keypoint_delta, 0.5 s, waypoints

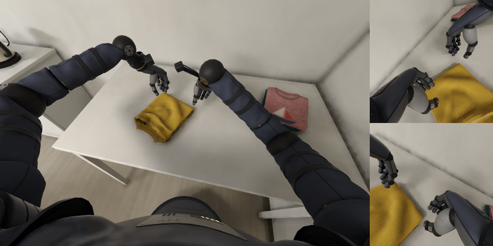R 47 443 448, -22 97 -6, 25 12 96, 28, tips 15 25 124, 21 69 125, 4 69 125, -12 69 122, -28 71 109. L -109 430 486, 5 97 -25, -66 -15 -73, 29, tips 15 -25 124, 21 -69 125, 4 -69 125, -12 -70 121, -28 -72 109. Base. Head 6 54. Camera 533, 0 81 58, 100 0 0

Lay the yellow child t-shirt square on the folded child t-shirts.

R484533512479496502493499507t500500500i500501500m500500500r500500500l500500500 L516545561507498491512498499t500500500i500500500m500500500r500500500l500500500
